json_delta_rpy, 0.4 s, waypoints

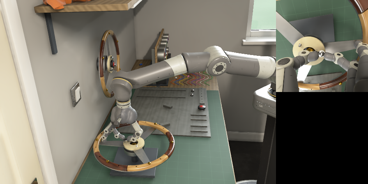R 762 -308 131, 2 -2 -100, 57 -82 3, 12, tips 0 -20 158, 30 95 176, 0 15 160, -30 103 174. Base. Camera 1310 634 879, -50 -75 -43, -81 58 -6

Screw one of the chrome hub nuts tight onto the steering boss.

{"arm": {"position": {"x": 1.8, "y": -0.1, "z": -0.3}, "rotation": {"roll": -0.3, "pitch": 0.0, "yaw": -48.2}, "grip": 0.00, "thumb": {"thumb_x": 0.0, "thumb_y": 4.7, "thumb_z": -3.3}, "index": {"index_x": 0.0, "index_y": -0.3, "index_z": 0.0}, "middle": {"middle_x": 0.0, "middle_y": -5.2, "middle_z": -3.2}, "ring": {"ring_x": 0.0, "ring_y": 4.8, "ring_z": -3.3}}, "base": {"forward": 0.5, "left": 0.0, "turn_left": 0.0}}
